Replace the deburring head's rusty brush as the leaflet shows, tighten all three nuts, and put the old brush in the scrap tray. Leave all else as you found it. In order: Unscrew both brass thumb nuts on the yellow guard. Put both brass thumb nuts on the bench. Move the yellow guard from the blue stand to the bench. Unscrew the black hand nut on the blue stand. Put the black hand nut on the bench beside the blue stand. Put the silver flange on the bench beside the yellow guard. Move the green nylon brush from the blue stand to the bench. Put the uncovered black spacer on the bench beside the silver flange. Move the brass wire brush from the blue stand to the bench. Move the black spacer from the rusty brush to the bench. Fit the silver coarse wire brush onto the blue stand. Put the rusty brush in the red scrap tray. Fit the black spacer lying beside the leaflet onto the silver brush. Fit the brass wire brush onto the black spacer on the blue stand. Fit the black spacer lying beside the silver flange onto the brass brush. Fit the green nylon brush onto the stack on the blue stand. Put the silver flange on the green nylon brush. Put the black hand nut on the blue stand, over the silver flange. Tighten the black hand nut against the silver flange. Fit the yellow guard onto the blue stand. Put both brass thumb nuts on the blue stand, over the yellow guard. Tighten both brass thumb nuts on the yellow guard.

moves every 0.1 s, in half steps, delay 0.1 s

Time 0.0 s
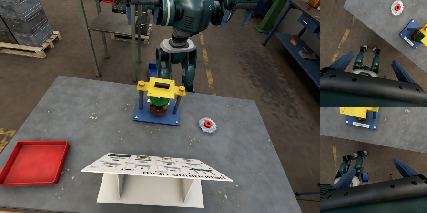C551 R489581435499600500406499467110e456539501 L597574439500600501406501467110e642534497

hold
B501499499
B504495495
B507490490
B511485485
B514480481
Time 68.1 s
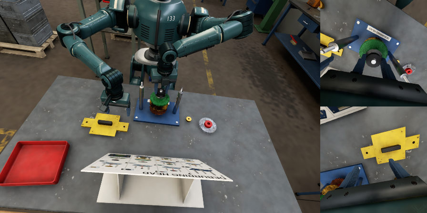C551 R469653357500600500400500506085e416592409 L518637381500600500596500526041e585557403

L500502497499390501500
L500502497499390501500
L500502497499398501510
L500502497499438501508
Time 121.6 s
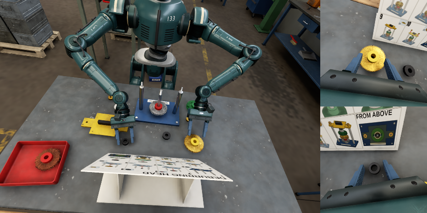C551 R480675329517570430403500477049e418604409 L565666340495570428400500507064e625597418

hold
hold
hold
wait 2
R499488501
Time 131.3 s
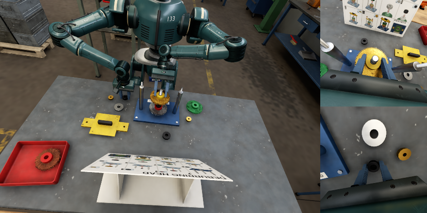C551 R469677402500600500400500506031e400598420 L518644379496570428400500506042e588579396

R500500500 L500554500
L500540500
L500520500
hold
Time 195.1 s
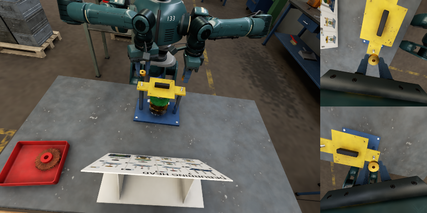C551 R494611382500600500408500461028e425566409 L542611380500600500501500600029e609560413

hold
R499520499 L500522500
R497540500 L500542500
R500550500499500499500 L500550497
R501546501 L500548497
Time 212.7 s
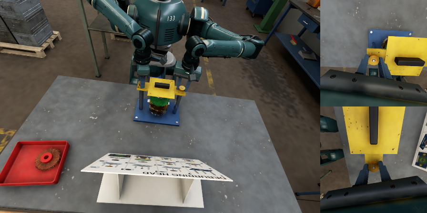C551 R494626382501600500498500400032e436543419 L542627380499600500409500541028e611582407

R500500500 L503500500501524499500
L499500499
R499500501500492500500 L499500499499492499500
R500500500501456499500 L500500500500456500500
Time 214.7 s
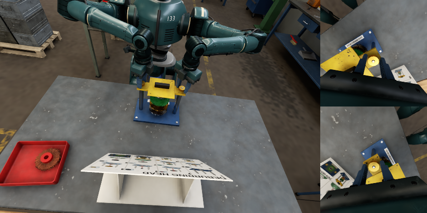C551 R494626382500600500529500596037e425562411 L542627380500600500576500435036e611575409

R500500500501396499500 L500500500500396500500e497486503
R500500500500394500500e499514496 L500500500500394500500
R500500500499394499500 L500500500500394500500
R500500500499394499500 L499498501500394503500
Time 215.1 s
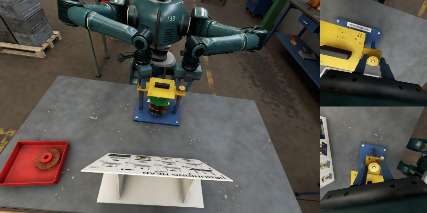C551 R494626382500600500454500589037e425567409 L542628380500600500600500507036e611572409

R500500500500394500500 L500500500500394503500
R500500500500394500500e500512497 L500500500500394500500e497484503
R500500500501402499500 L500500500500402500500
R500500500500438500500 L499500499500438500500
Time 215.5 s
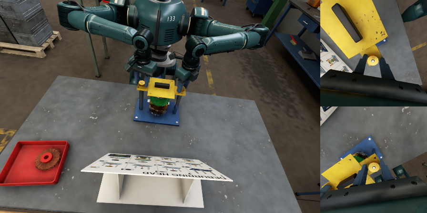C551 R494626382500600500403500522037e424571408 L542627380500600500559501580036e611569410

R500500500500476500500 L500500500500476500500
hold
R500500500500500500480 L501500501500500500480
L500500500
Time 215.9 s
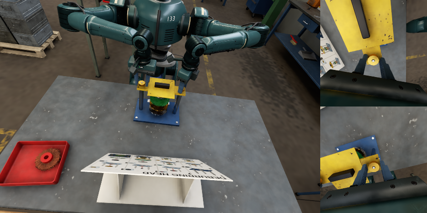C551 R494626382500600500401500512036e424572408 L542627380500600499550501586036e611569410

hold
hold
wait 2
R500500500500546500500 L501500501501548499500
R500500500500592500500 L501500501501594499500
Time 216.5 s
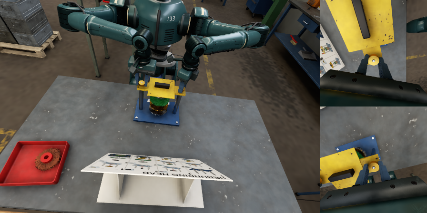C551 R494626382500600500401500516029e424571408 L542627380500600499554501584029e611569410

R500500500501610501500e504480504 L501500501501610499500
R500500500501612501500 L501500501501612499500
R500500500500612503500 L501500501499614499500e501508499
R501500499500612503500 L503500503499612499500
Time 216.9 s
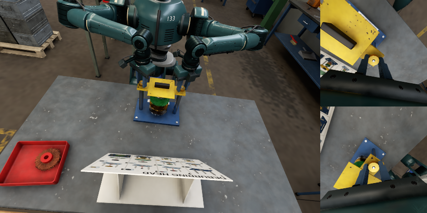C551 R494626382501600500443500582029e424567409 L542627380500600500598500520029e611572409

R501500499500612503500 L503500503501612499500
R501500499501612501500e507476507 L503500503501614499500
R501500499501612501500 L503500503500614497500
R501500499500612500500 L503500503500612497500e500508497
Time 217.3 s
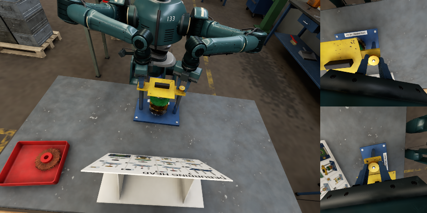C551 R494627382500600500512500599029e425564410 L542627380499600500587501450029e611574409

R501500499500612500500 L503502503500614497500
R501500499500612503500 L503502503500614497500
R501500499500612503500 L503502503499614499500e499506499
R501500499499610501500 L504502501500612500500
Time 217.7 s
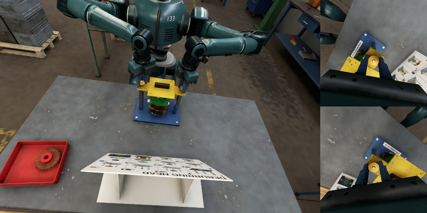C551 R494627382500600501587500550029e427558412 L542627380500600500512500401028e611577408

R501500499499612501500e513472510 L504502501499614499500
R501500499499612501500 L504502501499614499500
R501500499500612503500 L504502501499612499500
R500500497500610503500e518470513 L503502500500612500500
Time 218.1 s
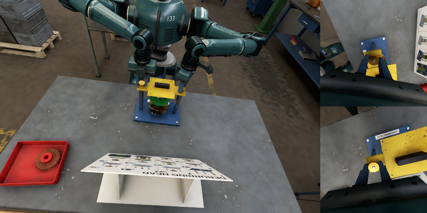C551 R494627382501600500595499470029e429553414 L542628380500600500435500424028e611579408

R500500497500610503500 L503502500501614499500
R501500499500612503500 L503502500500614497500e499502499
R501500499500614500500 L503502500499614499500
R503500500500606500500 L503502500499608499500
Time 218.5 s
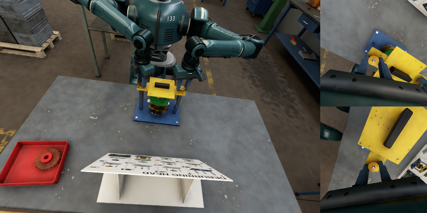C551 R494627382500600500543500410028e433546417 L542628380500600500400500496030e611580407

R501500499500568500500 L503502500501570499500
R501500499500528500500
hold
L503500500500502500500
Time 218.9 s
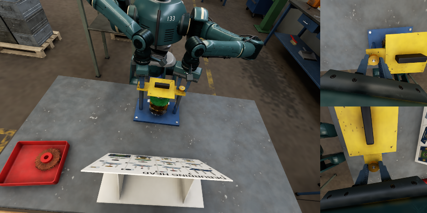C551 R494627382500600500505500400029e435544418 L542628380500600500407500536029e611581407

hold
R501500499500502500516 L503500500500502500516
hold
L500500500
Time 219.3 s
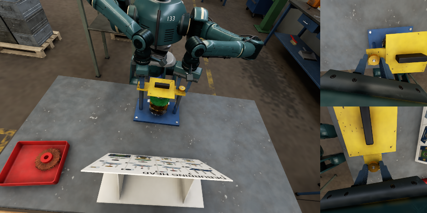C551 R494627382500600500504500400041e435544418 L542628380500600500407500536044e611581407

hold
hold
hold
hold
R499484501 L500484500
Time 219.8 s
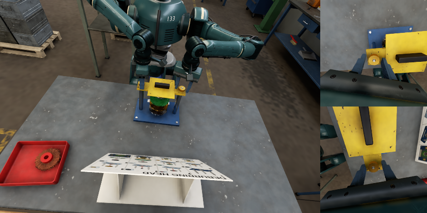C551 R494627382500600500504500400045e435544418 L542628380500600500407500537044e611581407

R497464503500500500540 L501464501500500500540
R491448511500500500540 L508448511500500500540
R483440525500500500540 L521440524500500500540
R472438542500500500540 L535440538500500500540
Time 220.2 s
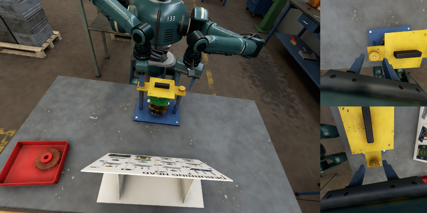C551 R493620383500600500504500400055e433542421 L543621381500600500407500537057e612579408

R463440554501500501540 L544440550500500500540
R462444558501500501536 L546444553500500500535e539476543
R462446555 L546448550e538470547
R470458544 L535458538e528472540
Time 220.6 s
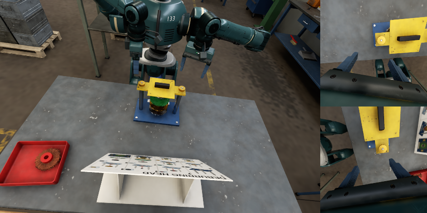C551 R486607394500600500504500400091e424536431 L551608390499600500407500537093e619574415

R480472528 L524470527e517478528
R490486513 L513486513
hold
R500500500 L500500500
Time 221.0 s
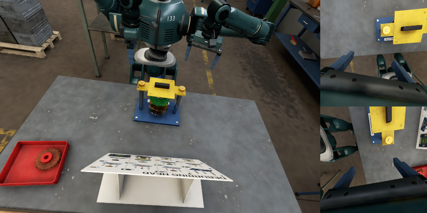C551 R481600400500600500504500400109e418534438 L557601397499600500407500537110e624570422

hold
hold
hold
hold
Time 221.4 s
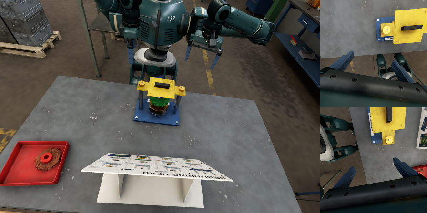C551 R481600400500600500504500400109e418534438 L557601397500600500407500537110e624570422

hold
hold
hold
hold
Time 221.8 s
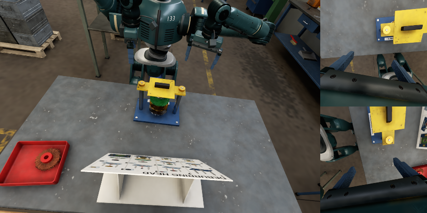C551 R481601400500600500504500400109e418534438 L557601397500600500407500537110e624570422

done
